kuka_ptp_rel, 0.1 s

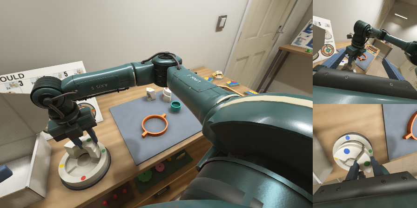R joints 86 26 -89 97 -93 96 88, 447 -90 123, -4 -10 -99, -30 -95 11, 34. L joints 17 25 -6 127 -84 67 -25, 390 60 278, 18 -98 -7, -96 -19 18, 110. Torso joints 436. Base. Camera 90 -60 514, 55 -54 -64, -70 -71 0

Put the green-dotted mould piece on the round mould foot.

R: PTP_REL {A1 -0.35, A2 -0.07, A3 -0.24, A4 -0.04, A5 -0.36, A6 -0.36, A7 0.05}
R: GRIP(26.8)
